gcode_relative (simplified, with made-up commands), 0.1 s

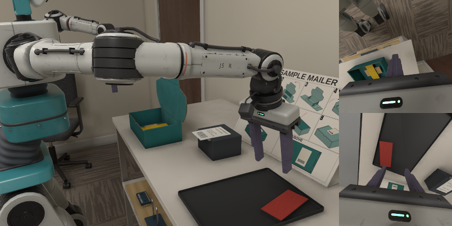R 521 -581 106, 24 3 -97, -10 100 1, 68. L 396 206 161, 0 -7 -100, 34 94 -6, 0. Base. Camera -4 -996 462, 47 82 -33, 86 -51 -5

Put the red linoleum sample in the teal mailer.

T1 G91 G1 X2.1 Y-10.0 Z-10.2 A0.0 B0.1 C0.4 S68.0
